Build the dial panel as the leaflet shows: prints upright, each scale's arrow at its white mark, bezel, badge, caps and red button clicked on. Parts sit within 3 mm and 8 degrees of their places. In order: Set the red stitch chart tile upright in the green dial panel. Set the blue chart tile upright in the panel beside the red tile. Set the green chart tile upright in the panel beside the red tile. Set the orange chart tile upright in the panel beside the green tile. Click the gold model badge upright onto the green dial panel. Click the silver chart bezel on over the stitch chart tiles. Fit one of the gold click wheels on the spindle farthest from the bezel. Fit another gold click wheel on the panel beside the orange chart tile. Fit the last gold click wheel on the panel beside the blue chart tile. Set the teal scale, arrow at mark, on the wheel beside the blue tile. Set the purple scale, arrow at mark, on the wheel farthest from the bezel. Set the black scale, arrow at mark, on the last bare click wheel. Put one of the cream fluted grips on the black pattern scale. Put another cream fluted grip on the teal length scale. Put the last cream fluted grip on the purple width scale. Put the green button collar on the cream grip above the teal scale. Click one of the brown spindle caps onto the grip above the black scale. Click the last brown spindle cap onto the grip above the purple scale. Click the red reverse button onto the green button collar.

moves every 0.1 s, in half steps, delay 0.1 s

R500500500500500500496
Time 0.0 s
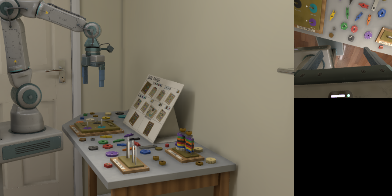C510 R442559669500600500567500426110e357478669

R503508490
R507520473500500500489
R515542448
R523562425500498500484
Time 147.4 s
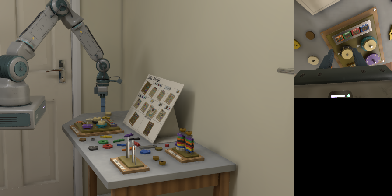C510 R445604752500600500506500400051e391478738

R500530645
R500530643
R500532643
R500532643
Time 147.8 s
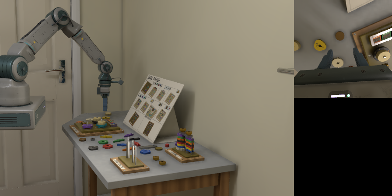C510 R445610781500600499506499400055e388491752

R502532642e492590557
R502530639e495596553
R500528623
R500522602
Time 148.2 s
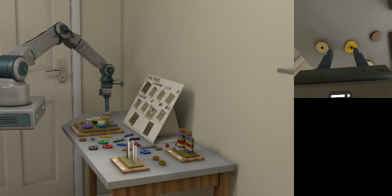C510 R444616809500600499506499400055e387510762

R503516572
R505510546
R504504520
R501500506
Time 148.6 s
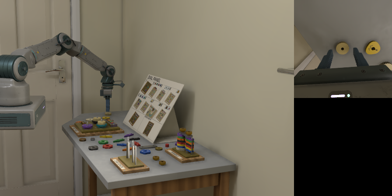C510 R445618819500600499506499400055e388520765

hold
hold
R500508498
R502516496
R501526494500502500500
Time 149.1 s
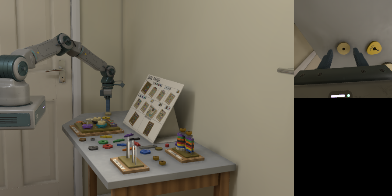C510 R444619819500600500506500400055e389521765

R500526496
R498522498
R500514500
R500508500
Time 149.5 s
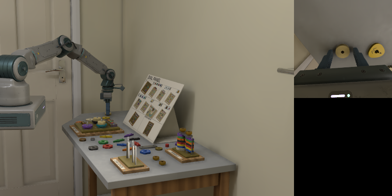C510 R445624819500600500506500400055e389523765

R500504500
hold
R500500500500500500460
R500498500500500500460
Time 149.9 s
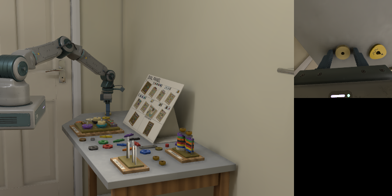C510 R445625819500600500506500400055e389523765

R500498500500500500460
R500498500500500500490
R500500500500500500490
R500500500500500500490
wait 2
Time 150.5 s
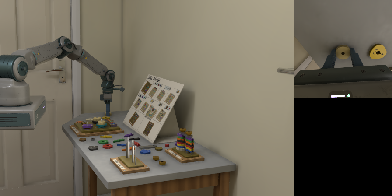C510 R445625819500600500506500400038e389524765

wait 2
R499480492
R498462478
R490454439
R484464397e475400474
R479468369e478392464
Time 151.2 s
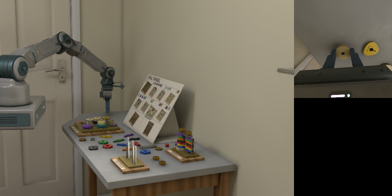C510 R443618811500600500506500400038e386509762

R478468363e486398455
R479468365e495406448
R479470365e498414444
R480470363e502422440
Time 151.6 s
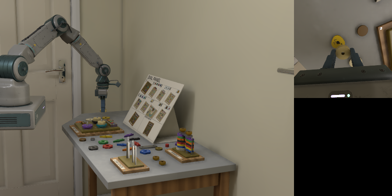C510 R439612785500600500506500400038e385490752

R479470365e504426437
R479470365e507432433
R479470367e507436431
R479472365e507442427
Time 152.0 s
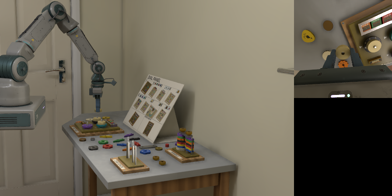C510 R435606758500600500506500400038e386475738

R479474365500498502500e509448425
R479480365
R479490369
R483510389
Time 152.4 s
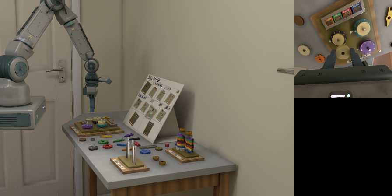C510 R431602731500600501507501400038e389466723

R487528413
R493534448
R496530476
R497518494
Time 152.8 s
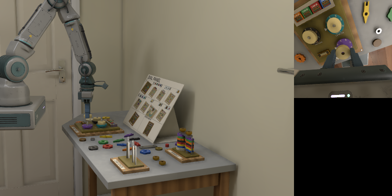C510 R429607716500600501507501400038e397467716

hold
hold
hold
R500504502
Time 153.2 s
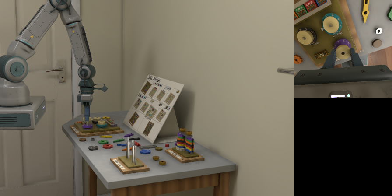C510 R429608715500600500507500400038e398467716

R500506502
R500508500
R500506500
R500508500
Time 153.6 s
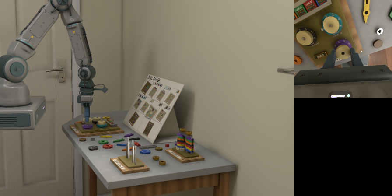C510 R429610716500600500506500400038e399468716

R500510500
R500518500
R502524500
R500522500
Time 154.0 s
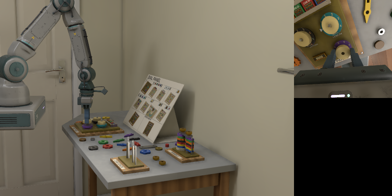C510 R429613716499600500507500400038e402470716

R500514500
hold
hold
hold
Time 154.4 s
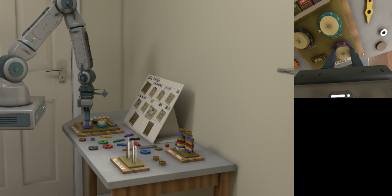C510 R429615716500600500506500400038e404471716

R500502500500500500511
hold
hold
hold
hold
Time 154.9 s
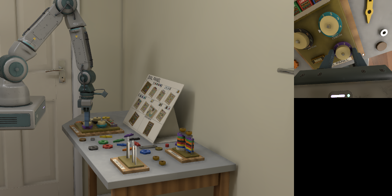C510 R429615716500600500506500400049e404472716

hold
R502478498
R509458491
R532450463500506498500
R561462428500514500500
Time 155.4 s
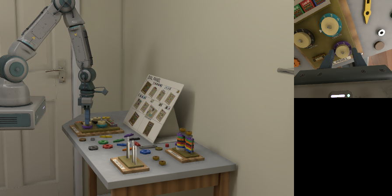C510 R430610715500600500506500400049e399468715

R585484403500520500500
R590504397500522500500
R592516398500526500500e567538467
R595518402500528500500e568546473
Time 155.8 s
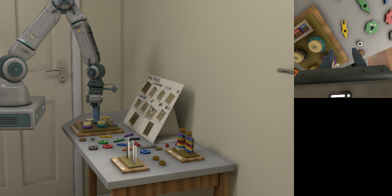C510 R446607696500600500493500400049e409471706

R599520408500530500500e568552475
R604520413498530500500e567558471
R611520419498532500500e566564473
R615518422500532498500e564570476
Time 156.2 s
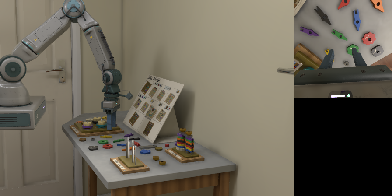C510 R467611678499600500472500404049e423483701

R615518428500530498500e562576474
R618518432500528498500e561584470
R620520438500526498500
R621518440500524498500
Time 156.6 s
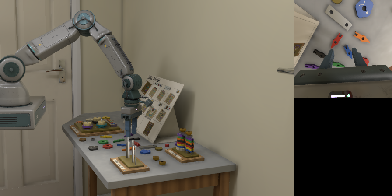C510 R490615664499600500453500412049e435500695

R609516449500520498500
R592514459500514498500
R564510474500508498500
R541506484500504498500
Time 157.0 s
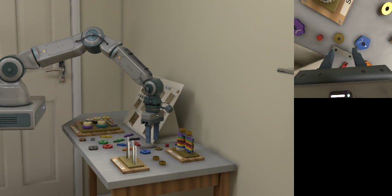C510 R511618654499600500442500418049e443516687

R519500492
R508500497
hold
hold
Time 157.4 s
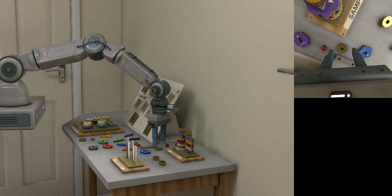C510 R514618652500600500441500419049e444519685

R500508502500502500500
R500518504
R501528506
R500528504
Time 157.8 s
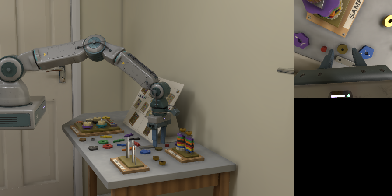C510 R514621653500600500441500420049e444521685

R500522502
R500516500
R498510500
hold
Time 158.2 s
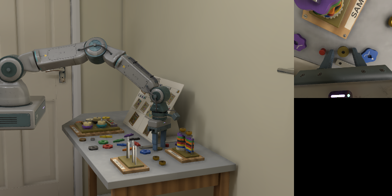C510 R514625653500600500441500420049e445523685

R500500500
hold
R500500500500502500460
R500500500500502500460
R500500500500500500460
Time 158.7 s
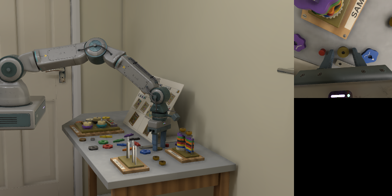C510 R514625653500600500440500420031e445523685

R500500500500500500490
R500500498500500500490
R500500500500500500490
hold
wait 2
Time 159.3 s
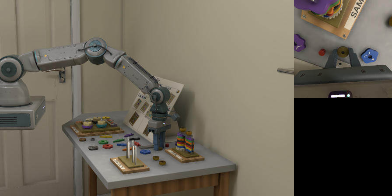C510 R514625653500600500440500420030e445523685

hold
R498478500
R492454505
R475428527e479432536
R451422551e466410560
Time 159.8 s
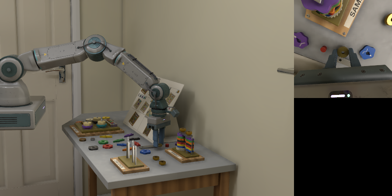C510 R512618655500600500440500420030e443516687

R431432575
R418450585
R411470591
R409480593
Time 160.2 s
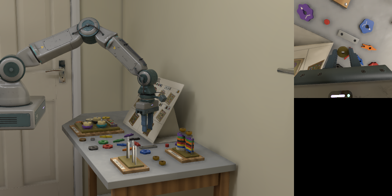C510 R497607671501600500440500420030e432497702

R407486596
R407490594
R407492594e435450559
R407492594e433456555
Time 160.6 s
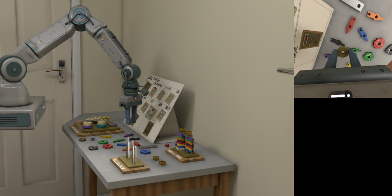C510 R478605690501600500440500420030e419485713

R409490595500498502500e431458551
R409492595e430460545
R409492593e430464543
R411494591e430470541
